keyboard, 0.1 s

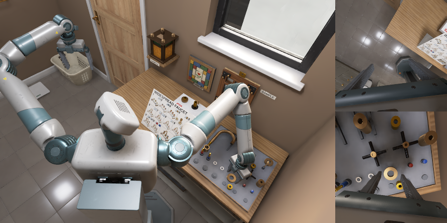R 430 1229 483, 0 100 -1, 39 -1 -92, 70. L -490 765 941, 0 100 0, 100 0 -2, 128. Base. Camera 1279, 2 78 63, 100 -2 0

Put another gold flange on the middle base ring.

R> a1
